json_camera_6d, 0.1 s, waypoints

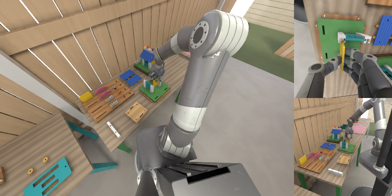R 86 -172 878, 0 38 92, -70 -66 27, 0, tips 0 -14 175, 30 9 178, 0 9 178, -30 10 177. Base. Camera 813, 0 -54 -84
{"arm": {"position": [0.086, -0.172, 0.878], "rotation": [-0.711, 0.649, -0.270, -0.703, -0.657, 0.273], "gripper": 0.000, "thumb": [0.000, -0.014, 0.175], "index": [0.030, 0.009, 0.178], "middle": [0.000, 0.009, 0.178], "ring": [-0.030, 0.010, 0.177]}, "base": [0.000, 0.000, 0.000]}

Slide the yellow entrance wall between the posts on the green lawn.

{"arm": {"position": [0.086, -0.152, 0.911], "rotation": [-0.711, 0.653, -0.262, -0.703, -0.658, 0.269], "gripper": 0.000, "thumb": [0.000, 0.013, 0.161], "index": [0.030, -0.006, 0.171], "middle": [0.000, -0.004, 0.171], "ring": [-0.030, -0.004, 0.171]}, "base": [0.000, 0.000, 0.000]}
